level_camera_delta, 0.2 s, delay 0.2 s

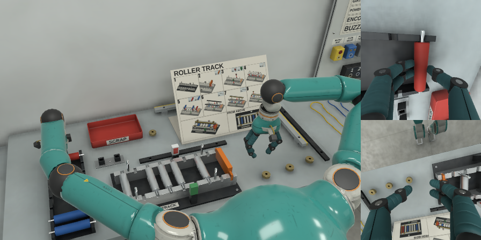R 270 831 889, -1 100 -1, -99 -1 -14, 35, tips 0 -26 145, 12 26 146, -12 26 146. L -431 969 998, -8 96 25, -30 -26 92, 22, tips 0 20 145, 12 -20 146, -12 -20 146. Base. Camera 1003, 0 62 78, 100 0 0

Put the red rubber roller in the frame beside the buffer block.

R500500500t500499500i500499500m500499500 L508463499500501500485t500485494i500512497m500513496 B500500500
